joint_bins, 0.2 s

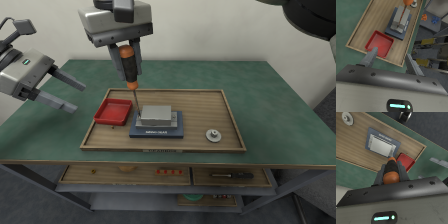R joints 111 -7 -87 67 -71 99 -143, 407 107 203, 0 0 -100, -63 77 0, 29. L joints 29 59 -3 114 -75 96 -39, 388 253 139, 13 -64 -75, -98 -21 0, 75. Torso joints 362. Base. Head 3 46. Camera 120 4 376, 69 4 -72, 6 -100 0

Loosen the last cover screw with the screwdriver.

132 128 122 127 134 124 209 44 128 128 128 128 128 128 128 175 128 128 128 128 128 128
